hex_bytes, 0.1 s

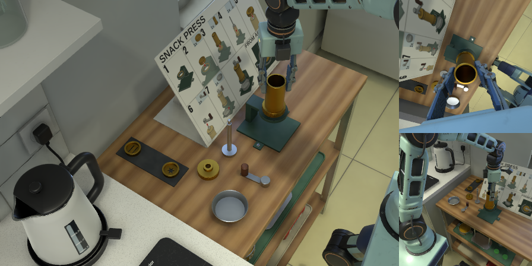R 148 989 918, 0 100 -1, 100 0 7, 50. Base. Camera 1176, -4 79 61, 100 5 0

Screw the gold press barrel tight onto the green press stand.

8048038028037FCAADB51800800800
